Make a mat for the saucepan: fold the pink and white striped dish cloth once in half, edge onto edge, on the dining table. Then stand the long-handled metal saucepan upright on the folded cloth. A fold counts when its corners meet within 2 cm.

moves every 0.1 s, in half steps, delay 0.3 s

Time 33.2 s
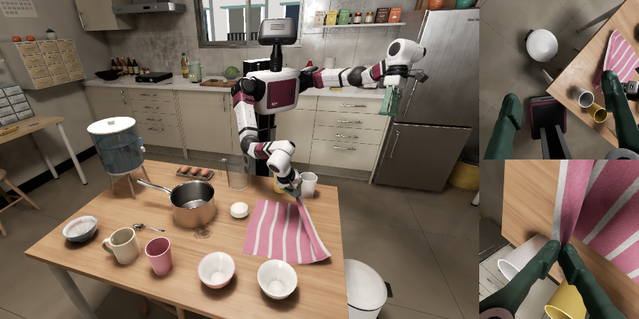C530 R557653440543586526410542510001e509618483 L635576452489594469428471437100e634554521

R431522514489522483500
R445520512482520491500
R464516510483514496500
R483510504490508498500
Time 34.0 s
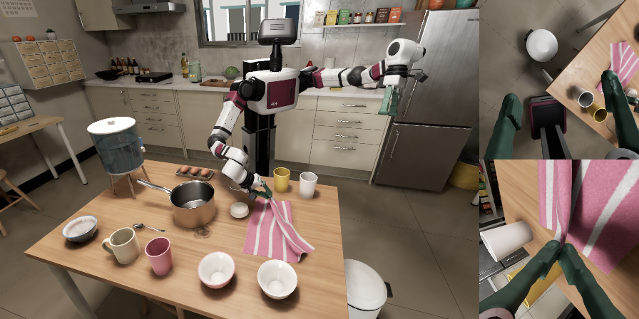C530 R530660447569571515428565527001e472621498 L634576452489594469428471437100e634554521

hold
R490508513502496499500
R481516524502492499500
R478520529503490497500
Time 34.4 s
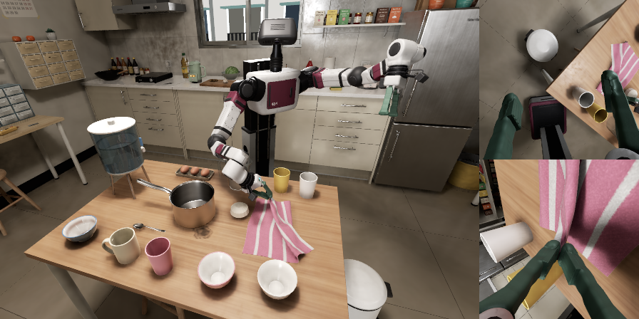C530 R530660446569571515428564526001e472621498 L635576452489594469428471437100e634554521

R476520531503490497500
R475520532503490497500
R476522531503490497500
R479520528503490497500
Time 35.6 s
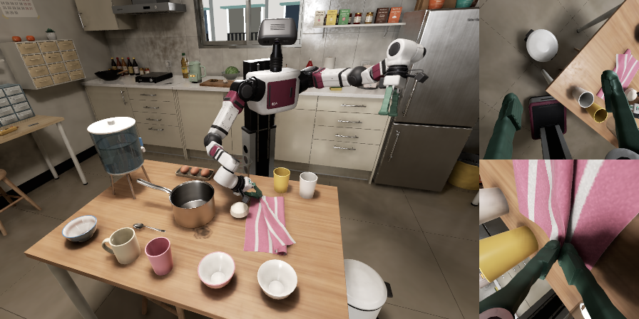C530 R520669459568568528427566518001e467621503 L634576452489594469428471437100e634554521

R510452518498480504500
R511446519500478506500
R508448522498478504500
R504456523496478501500
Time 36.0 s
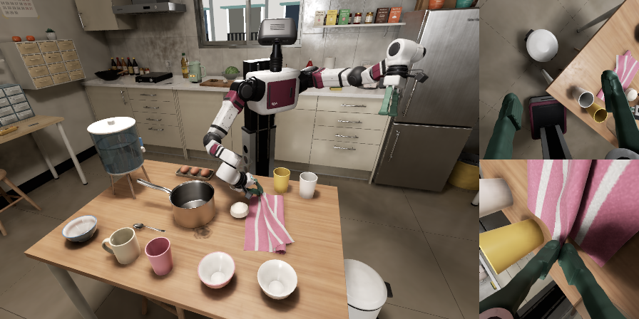C530 R522663461564569533425565512001e467620503 L634576452490594469428471437100e634554521

R490482519496480498500
R478510511499484493500
R473530502501488492500
R472542498501492492500
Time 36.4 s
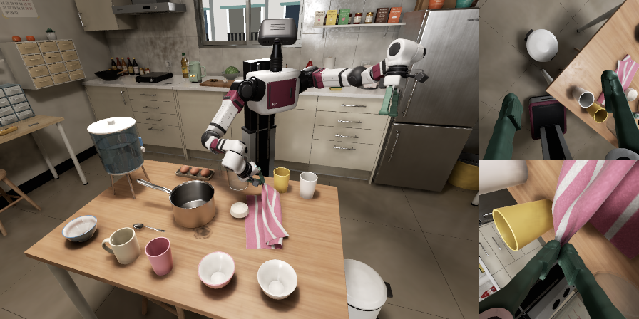C530 R523653466556572540422562498001e465617500 L635576452489594469428471437100e634554521

R478544495500496494500
R483544496500500497500
R486540496499500498500
R489534496499500498500
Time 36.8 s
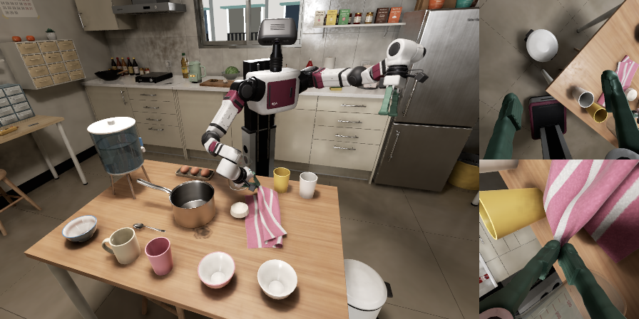C530 R518659466557569545426567492001e465618500 L634576452489594469428471437100e634554521

R492520496
hold
hold
hold
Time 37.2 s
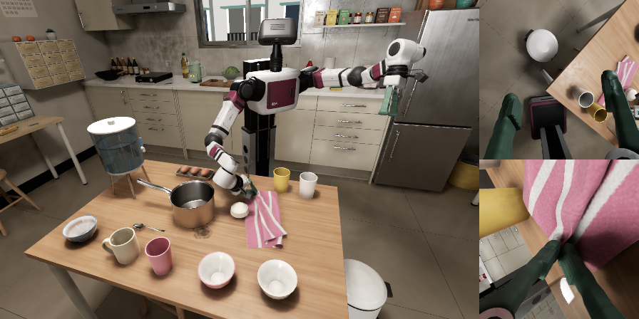C530 R514669465559567545428569492001e468620501 L635576452489594469428471437100e634554521

R514484498500502500500
R532468494503504500500
R543456489506504500500
R552448490506504500500
R555444490506504500500
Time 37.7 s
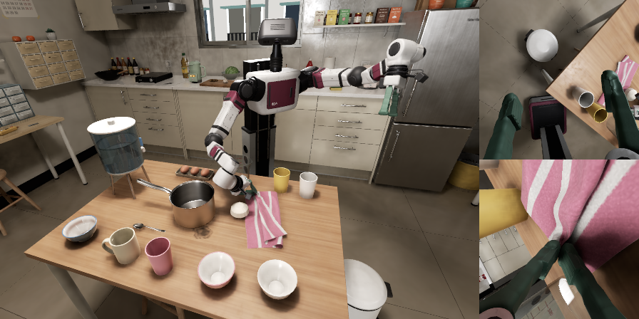C530 R515668465559568545427568492001e469620500 L634576452490594469428471437100e634554521

R555444490504506502500
R553444489505506503500
R553446489505508503500
R555446488505508503500
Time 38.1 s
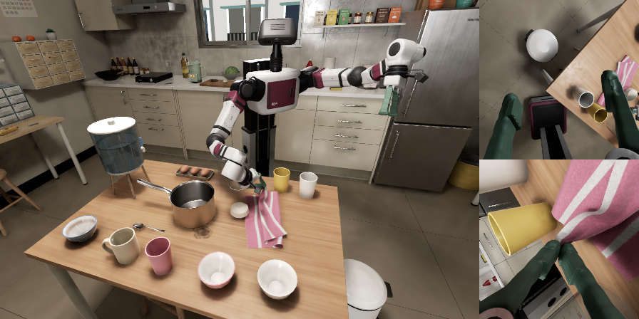C530 R526657463559566545427568497001e472619497 L635576452490594469428471437100e634554521

R555444488504508502500
R555444488503508500500
R552448490501510502500
R540458492501508502500
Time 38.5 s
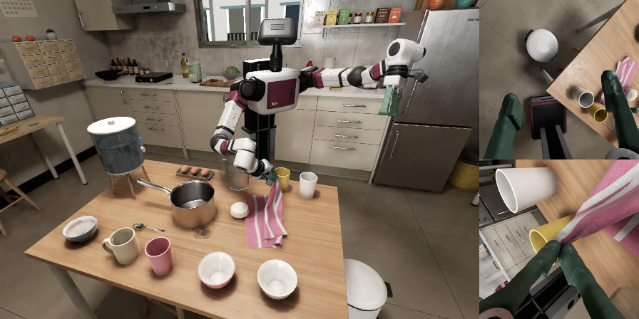C530 R538645460560566545424565504001e477618491 L634576452490594469428471437100e634554521

R529470494503506500500
R516484497
hold
hold
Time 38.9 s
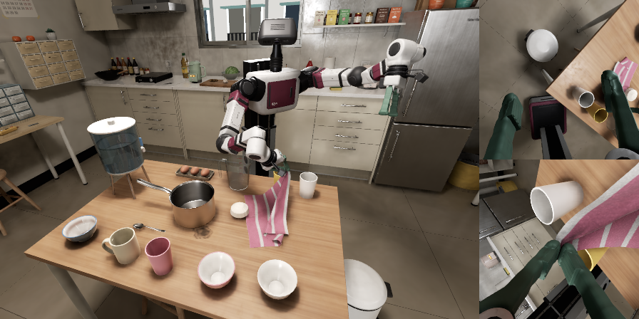C530 R549633458562567542424564510001e484616486 L635576452490594469428471437100e634554521

hold
hold
hold
hold
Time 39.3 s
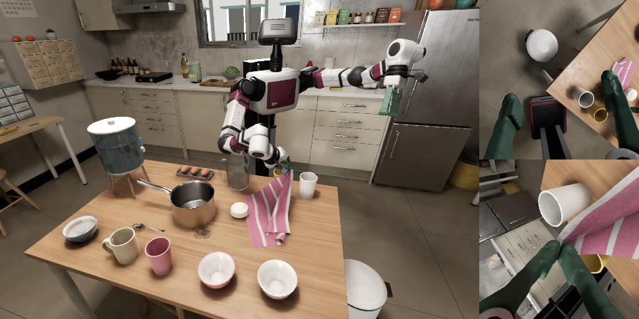C530 R551631457562566542424564511001e486616485 L635576452489594469428471437100e634554521

R503500497499500498500
R518504493500500494500
R535510489499500490500
R547512484500500487500
R554514480498500486500
R554516480497500487500
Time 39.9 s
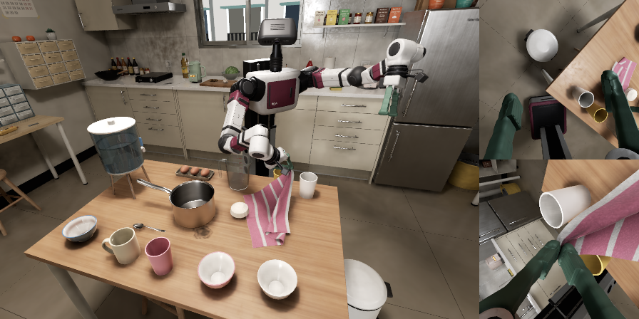C530 R551632457563566541425565511001e487616485 L634576452490594469428471437100e634554521

R551514480495500488500
R544512481497502490500
R534510487498502494500
R519506495497502497500
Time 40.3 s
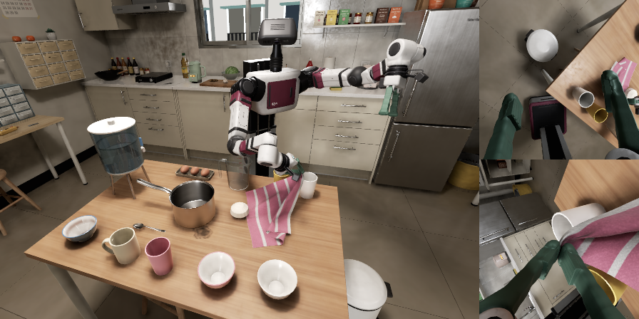C530 R563635453570559542432573510001e497618484 L635576452490594469428471437100e634554521

R506500498
hold
hold
hold
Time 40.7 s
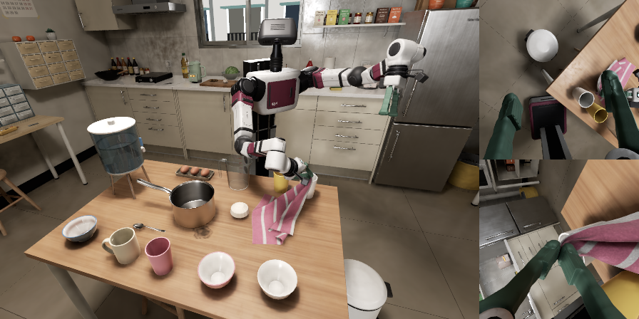C530 R571637450573556540436577509001e504618483 L635576452490594469428471437100e634554521

hold
R517510496499500508500
R536520490500500518500
R551528486499504527500
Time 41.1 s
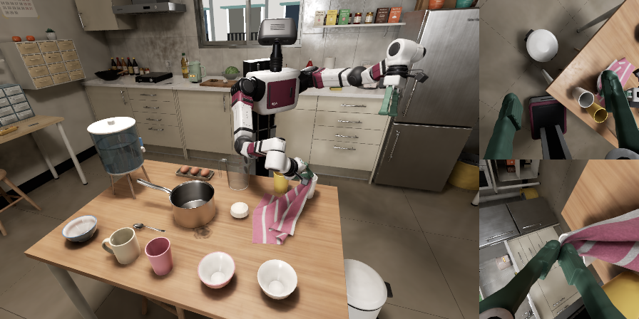C530 R571637450573556540436577509001e504618483 L634576452489594469428471437100e634554521

R557534484499508533500
R555546488498512535500
R548556491497516539500
R540564495495522541500
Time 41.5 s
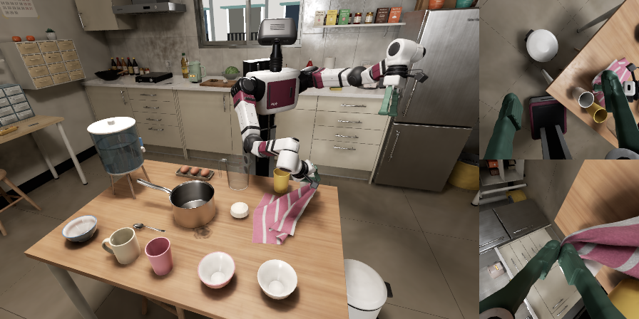C530 R579642447565566538426566511001e515616482 L634576452490594469428471437100e634554521

R534568497494524539500
R531570497488524539500
R527568495483522535500
R522556495482518525500
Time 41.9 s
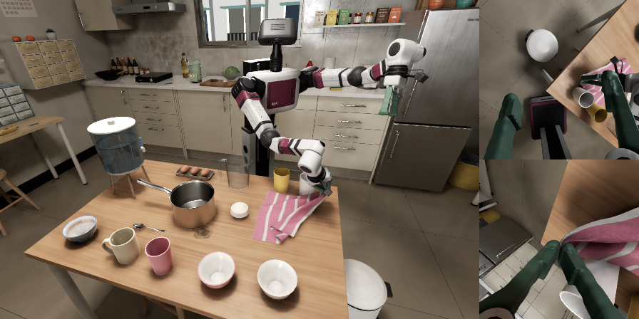C530 R589655445548582531412543521001e533610484 L635576452490594469428471437100e634554521

R515538496483512517500
R506518498
R502506499
R500502500498500501500
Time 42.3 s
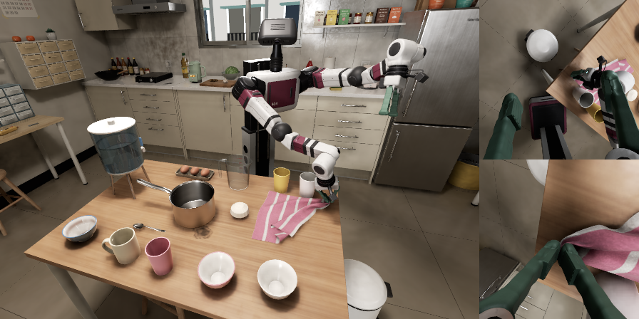C530 R595668445531594516408525530001e546604488 L635576452490594469428471437100e634554521

hold
hold
hold
R500500500500500500521
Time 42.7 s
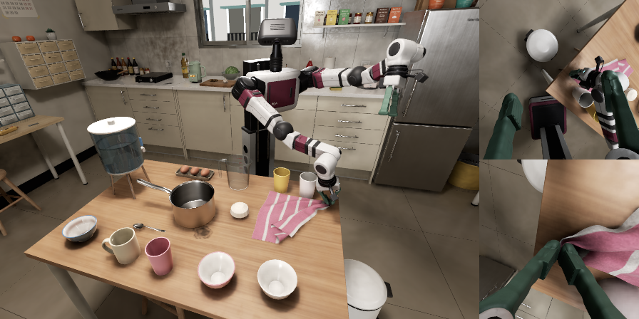C530 R595670445529595513408524530001e548604489 L634576452490594469428471437100e634554521

hold
hold
hold
hold
hold
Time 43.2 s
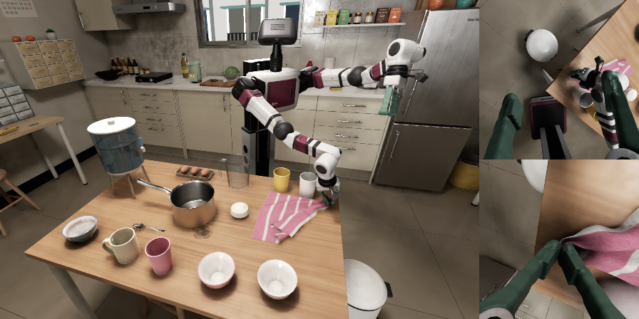C530 R595670444529595512408524530001e548604489 L635576452489594469428471437100e634554521

hold
hold
hold
hold
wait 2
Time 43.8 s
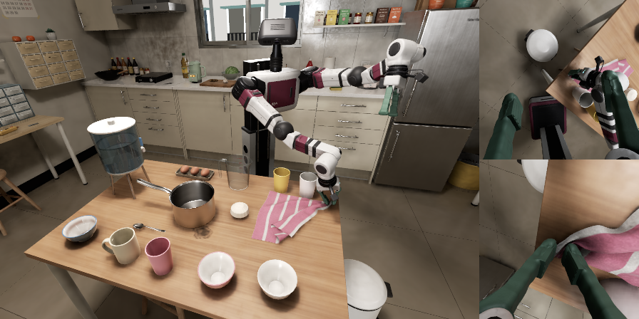C530 R595670444529595512408524530014e548603489 L635576452489594469428471437100e634554521

R500488500
R500466497500496503500
R488446489496492508500
R470430473495492512500
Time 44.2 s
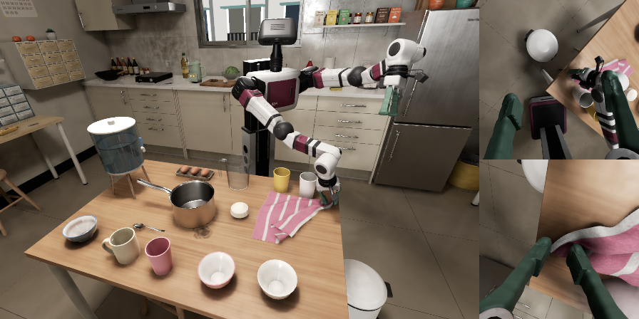C530 R595669444529595512408524530022e548603489 L635576452489594469428471437100e634554521

R442438460492498515500
R415462446487504516500
R400486440486508514500
R396494436483508511500
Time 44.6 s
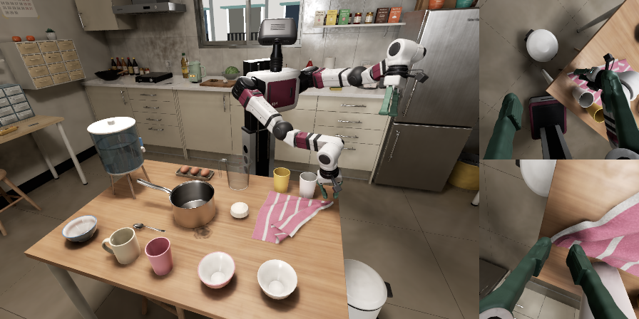C530 R591657440522597510405519525022e547603488 L635576452489594469428471437100e634554521

R395498437481508511500
R394500443482506513500
R394502448483504514500
R391502451483502517500
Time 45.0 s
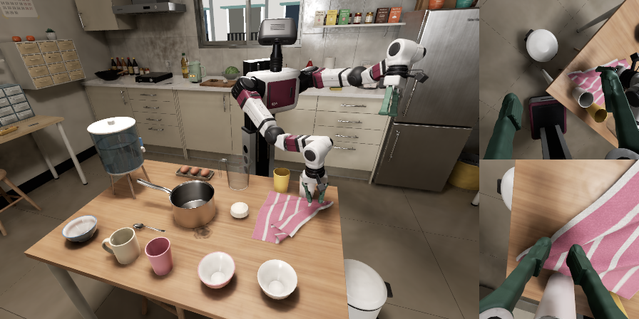C530 R569653427513599497405513529022e538607484 L634576452489594469428471437100e634554521

R389506455483502517500
R389508455483502517500
R393514457483502514500
R402526462483502511500
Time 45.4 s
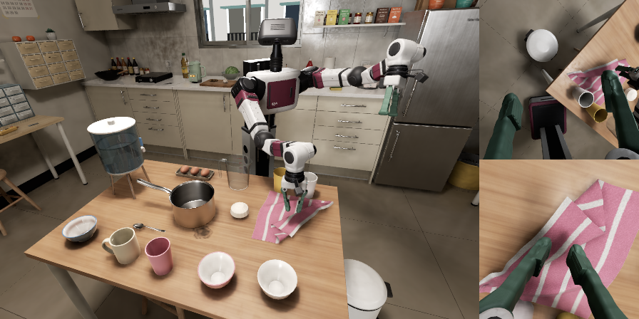C530 R545653415501599484405506530022e526611481 L635576452489594469428471437100e634554521

R426534471486500509500
R452534483491498505500
R474524491494498502500
hold
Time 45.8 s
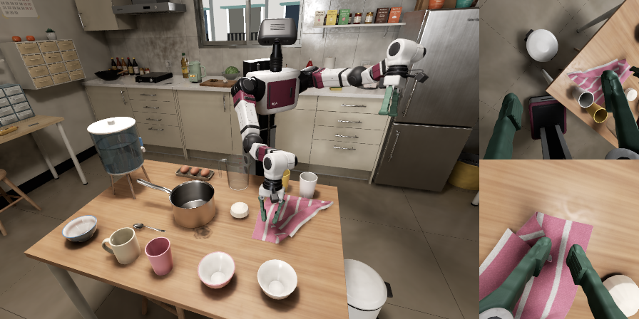C530 R523658407491596473405500531022e514614481 L634576452489594469428471437100e634554521

hold
R501500502
hold
R500510500
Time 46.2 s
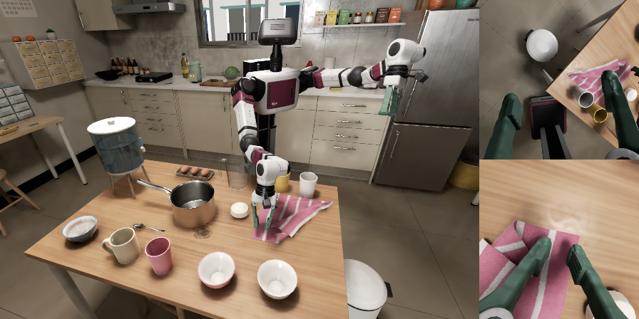C530 R518662405490595469405500530022e511616481 L634576452489594469428471437100e634554521

R501526502502500499500
R501534502
R500534500502500499500
R500530500
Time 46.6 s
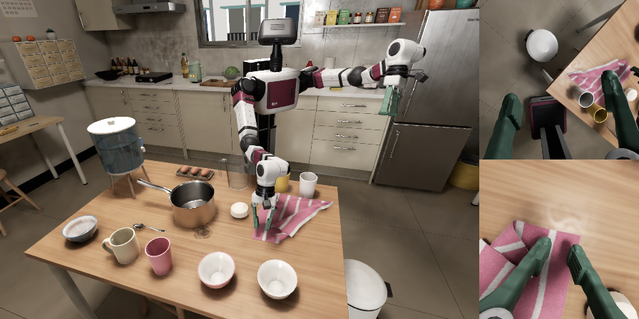C530 R518664405490595469405500530022e511616482 L635576452490594469428471437100e634554521

R500524500
R496516495498500501500
R487508488496500501500
R476508481494500502500
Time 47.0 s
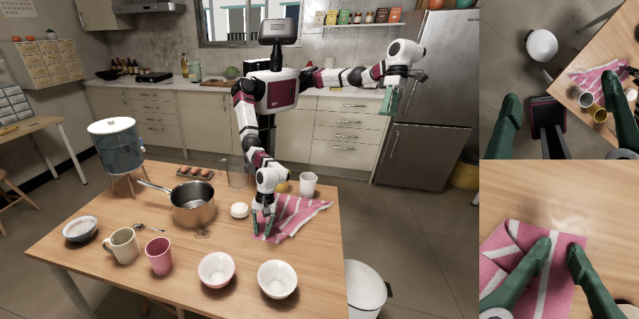C530 R518671405491595471405500530022e512615481 L635576452490594469428471437100e634554521

R472508476493500504500
R473508478493500504500
R473508481493500504500
R473508481493500504500
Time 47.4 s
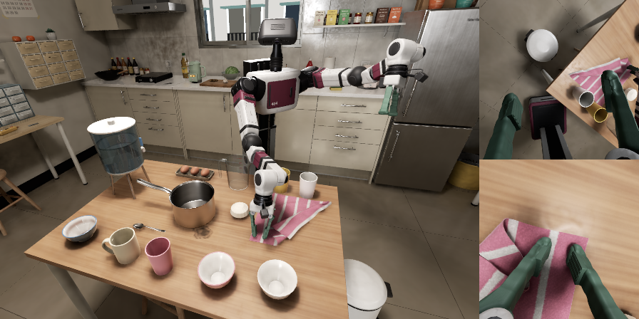C530 R515671402490594467405500530022e513614480 L635576452489594469428471437100e634554521

R473508478494500502500
R479496484496502501503
R488472492497504500500
R503446497498504501505
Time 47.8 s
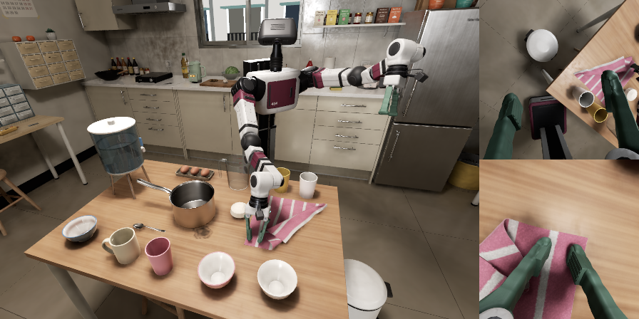C530 R510671397488591461405500530022e512612479 L635576453489594469428471437100e634554521

R520430502498506501500
R543428501497508503508
R567436499496508501500
R581442497496508501500 L502502499
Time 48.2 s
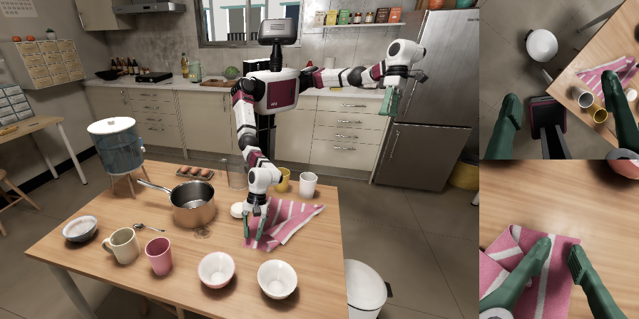C530 R509664396486591460405500533024e509612479 L634576451490594469427471437100e634554520

R582448498497508503500
R571454498497508503504
R551466499497506503500
R530480501
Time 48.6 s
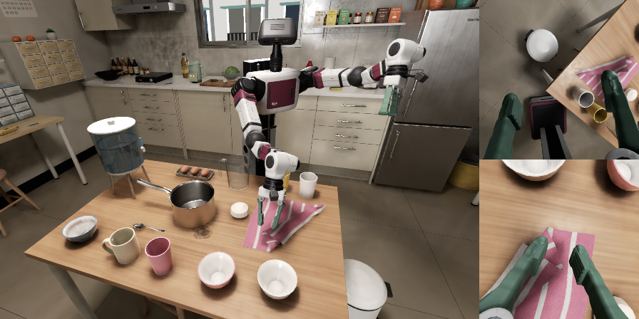C530 R524650395483589458408500538030e517610478 L635576452490594469428471437100e634555521

R511492501
hold
L500500500
R500500500
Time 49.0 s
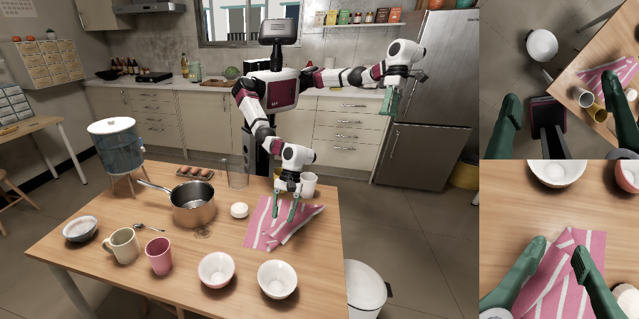C530 R534643395480588457409499541034e527604476 L635576452489594469428471437100e634554521

R501504502 L501504502
R501518502e498518501 L501518502e500520500
R500536500e498536501 L500534500e500536500
R499548498e498544501 L499546498e500548500
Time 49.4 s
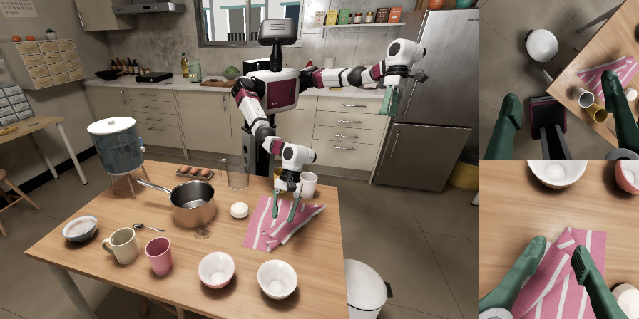C530 R534643395480588457409500541034e527603476 L635576452490594469428471437100e634554521

R500548497e498544501 L499548498e502550499
R500546500e498544501 L500546500e500548500
R501534502e500542500 L501536502e498536501
R500518500e499530498 L500518503e497520500
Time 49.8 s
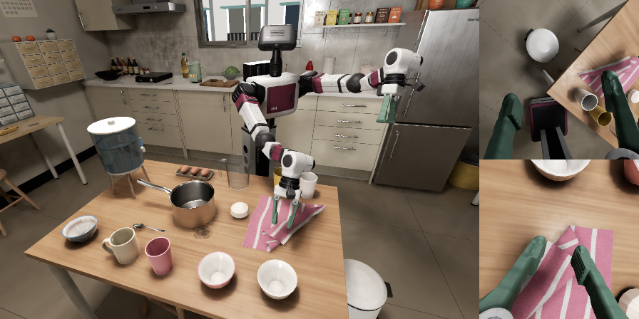C530 R533652395480588458409499541034e527610476 L634585452490594469428471437100e634562521

Re499510498
R498498501
hold
hold
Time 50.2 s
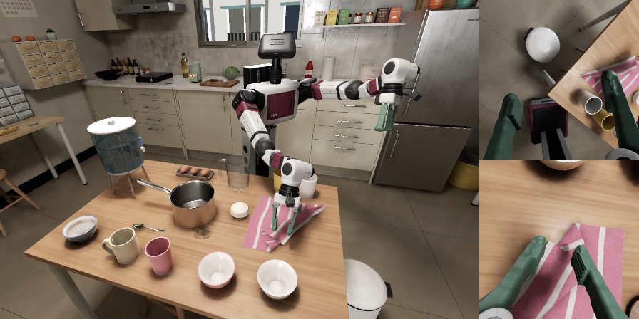C530 R534658395480588457409500541034e527618476 L635591452489594469428471437100e634569521

R501504502
R510518505497504500500
R516532507497508500500
R516538507498508501500
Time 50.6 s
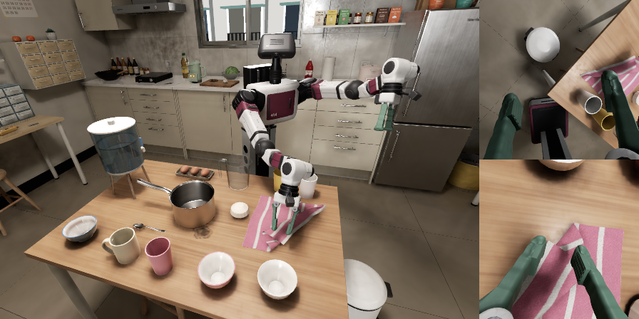C530 R534658395480588457409500541034e527618476 L634591452490594469428471437100e634569521

R514534507
R507532505498502501500
R503528500 L500500500
R508516494491496502500
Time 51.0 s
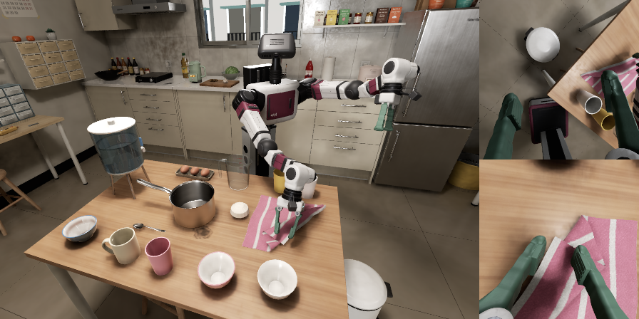C530 R537665397478588457411500546034e530619478 L635591452490594469428471437100e634569521

R515504490485492504500
R519502489482490507500
R520502486482490510500
R517502486484492509500
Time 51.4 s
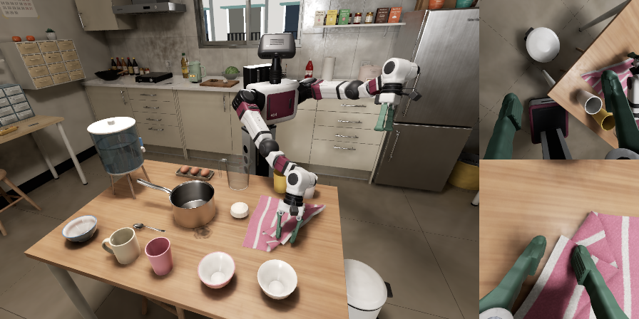C530 R538670396477585453410500544034e532620479 L635591452490594469428471437100e634569521

R517502489484492506500
R509502492
R503500497
hold
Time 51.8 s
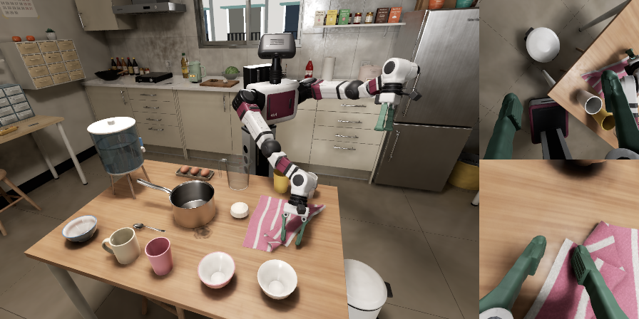C530 R542670393476577441408500538034e534621481 L635591452489594469428471437100e634569521

hold
R496496501
R491492505
R490496506
R491504505
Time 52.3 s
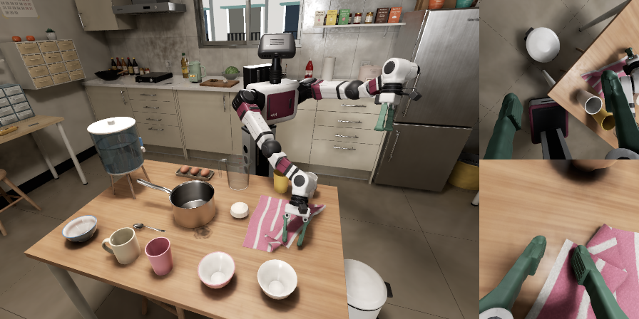C530 R543670392476576439407500537034e535622482 L635591452489594469428471437100e634569521

R494512502
R498518501500500500490
R498514501
hold
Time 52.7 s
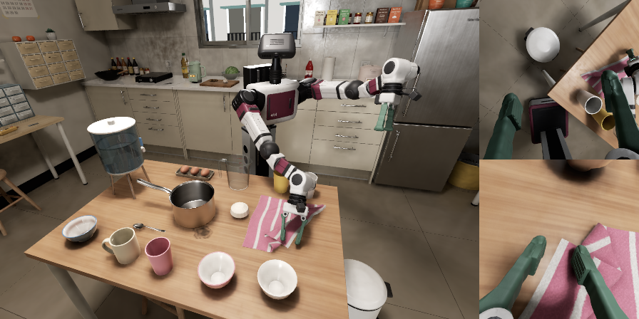C530 R541670393476576439407500537034e533625483 L635591452489594469428471437100e634569521

hold
R500514500
hold
R503514500502500499475
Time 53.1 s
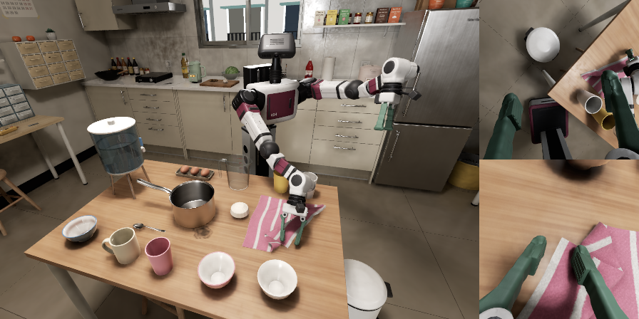C530 R541670394476575438407500537033e533625483 L635591453489594469428471437100e634569521

hold
hold
L499502496
hold
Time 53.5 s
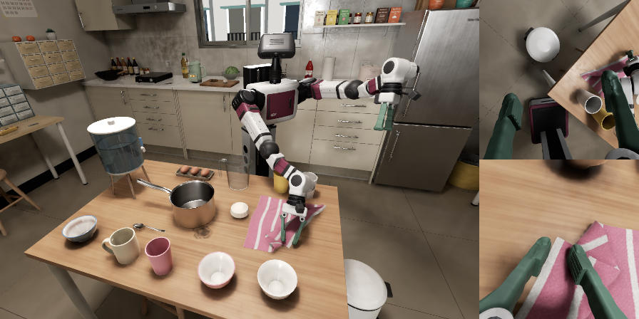C530 R541670394475575439407500537021e533624483 L634591452490594469428471437100e634569521

hold
R500508500503500497500
R503490497508506485500
R509470495514512473500
